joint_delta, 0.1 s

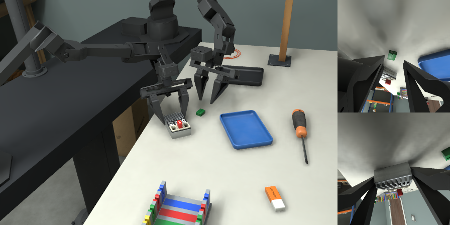R joints 67 59 50 -38 89 119, 377 -36 16, 47 -46 -75, 70 71 1, 54. L joints 39 39 78 32 53 -80, 435 61 44, -9 -47 -88, 98 -19 1, 36. Camera 793 -754 581, -43 72 -55, 88 48 -6

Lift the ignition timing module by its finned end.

R500500500500500500495 L505500515502478512500
